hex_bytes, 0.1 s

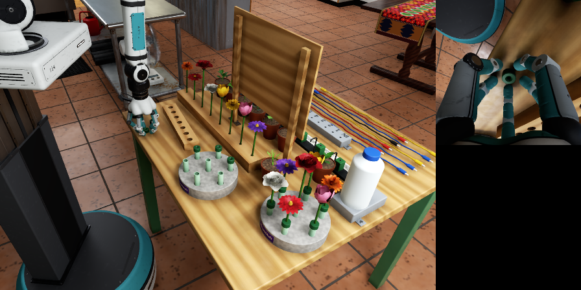R -285 763 1084, 0 100 0, 99 0 16, 40, tips 0 -28 146, 26 -9 146, 17 22 147, -16 22 147, -26 -8 147. Base. Camera 1578, 1 61 79, 100 -1 0

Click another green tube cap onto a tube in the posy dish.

800800800800800800CB880082C8017DA80D8007E67E680081A7DA80082680D800800800800
